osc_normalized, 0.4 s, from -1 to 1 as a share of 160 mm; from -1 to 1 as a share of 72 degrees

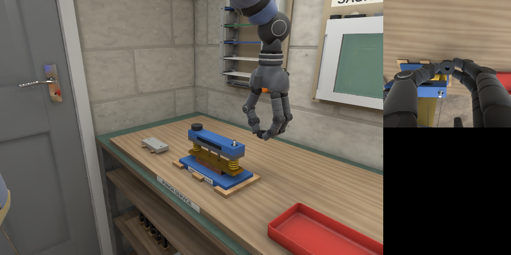R 847 14 923, -1 1 -100, 30 -95 -1, 25, tips 0 -27 177, 15 21 178, -15 22 178. Camera 450 -556 1170, 29 90 -34, 95 -32 -2

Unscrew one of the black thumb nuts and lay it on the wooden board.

[0.156, 0.023, -0.385, -0.004, 0.003, -0.424, 0.86, 0.000, 0.000, 0.000, 0.000, 0.000, 0.000, 0.000, 0.000, 0.000]
